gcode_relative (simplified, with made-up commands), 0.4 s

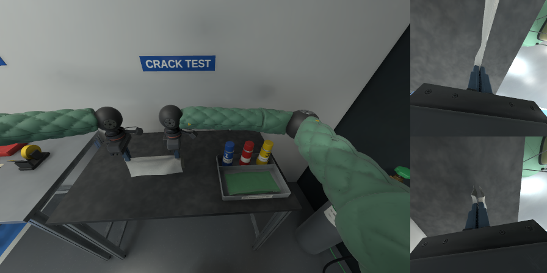R 618 100 195, 1 1 -100, -100 -3 -1, 2. L 612 320 196, 0 0 -100, -100 -2 0, 2. Base. Camera 149 0 692, 77 -5 -64, -6 -100 0

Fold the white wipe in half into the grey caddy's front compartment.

T1 G91 G1 X1.8 Y-97.3 Z0.0 A-0.1 B0.4 C-0.5 S2.7
T2 G91 G1 X3.4 Y-96.2 Z0.0 A0.0 B0.0 C0.0 S3.2
M100 (base) 0.1 -0.1 0.0
